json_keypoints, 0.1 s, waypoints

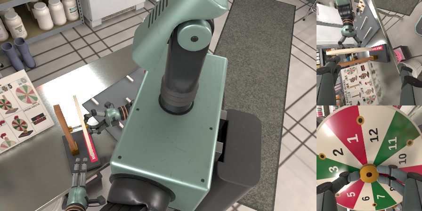R 395 -159 212, 79 61 -1, -5 5 -100, 31, tips 0 -26 129, 12 23 131, -12 23 131. L 298 58 247, 28 -77 -57, -19 54 -82, 126, tips 0 75 145, 12 -74 147, -12 -74 147. Base. Camera 40 304 1127, 8 -58 -81, -97 -25 8
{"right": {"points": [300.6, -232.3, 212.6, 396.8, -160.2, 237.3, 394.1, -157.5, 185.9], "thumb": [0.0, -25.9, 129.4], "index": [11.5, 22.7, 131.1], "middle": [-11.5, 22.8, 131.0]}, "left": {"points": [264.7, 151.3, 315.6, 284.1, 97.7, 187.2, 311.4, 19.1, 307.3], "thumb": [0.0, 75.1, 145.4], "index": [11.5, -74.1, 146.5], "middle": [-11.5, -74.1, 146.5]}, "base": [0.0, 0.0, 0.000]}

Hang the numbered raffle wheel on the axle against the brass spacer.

{"right": {"points": [306.5, -229.7, 213.5, 401.5, -156.4, 232.6, 400.0, -154.4, 194.7], "thumb": [0.0, -13.3, 123.9], "index": [11.5, 10.8, 126.2], "middle": [-11.5, 10.9, 126.1]}, "left": {"points": [264.5, 151.9, 315.6, 283.4, 97.9, 187.3, 311.2, 19.6, 307.5]}, "base": [-0.4, -0.3, 0.000]}
